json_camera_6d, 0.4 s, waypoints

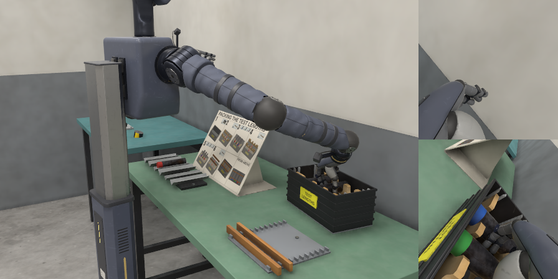R 421 166 1422, 21 92 32, -36 -24 90, 45, tips 15 16 124, 24 77 125, 6 77 125, -10 40 64, -22 40 57. L 9 -395 1957, 96 27 -10, -17 26 -95, 96, tips 15 12 123, 21 -106 124, 4 -106 125, -13 -107 122, -28 -104 102. Base. Camera 637, -1 -97 -26
{"right": {"position": [0.421, 0.166, 1.422], "rotation": [-0.911, 0.304, -0.279, -0.356, -0.237, 0.904], "gripper": 0.045, "thumb": [0.015, 0.016, 0.124], "index": [0.024, 0.077, 0.125], "middle": [0.006, 0.077, 0.125], "ring": [-0.010, 0.040, 0.064], "little": [-0.022, 0.040, 0.057]}, "left": {"position": [0.009, -0.395, 1.957], "rotation": [0.229, -0.927, -0.298, -0.169, 0.264, -0.950], "gripper": 0.096, "thumb": [0.015, 0.012, 0.123], "index": [0.021, -0.106, 0.124], "middle": [0.004, -0.106, 0.125], "ring": [-0.013, -0.107, 0.122], "little": [-0.028, -0.104, 0.102]}, "base": [0.000, 0.000, 0.000]}

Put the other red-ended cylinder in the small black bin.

{"right": {"position": [0.422, 0.091, 1.402], "rotation": [-0.910, 0.305, -0.280, -0.357, -0.235, 0.904], "gripper": 0.039, "thumb": [0.015, 0.021, 0.124], "index": [0.024, 0.075, 0.125], "middle": [0.006, 0.074, 0.124], "ring": [-0.010, 0.040, 0.066], "little": [-0.021, 0.039, 0.059]}, "left": {"position": [0.009, -0.395, 1.957], "rotation": [0.229, -0.927, -0.298, -0.169, 0.264, -0.950], "gripper": 0.096, "thumb": [0.015, 0.012, 0.123], "index": [0.021, -0.106, 0.124], "middle": [0.004, -0.106, 0.125], "ring": [-0.013, -0.107, 0.122], "little": [-0.028, -0.104, 0.102]}, "base": [0.000, 0.000, 0.000]}
